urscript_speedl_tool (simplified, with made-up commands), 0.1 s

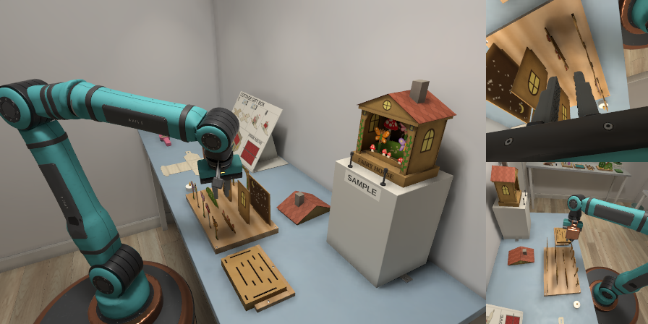R -78 441 713, -5 95 31, -97 2 -23, 20. Camera 587, -2 44 90, 100 3 0

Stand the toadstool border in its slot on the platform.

speedl(in_tool([-0.007, -0.037, 0.169, -0.15, -0.01, -0.39]), a=5)
rq_move(208)
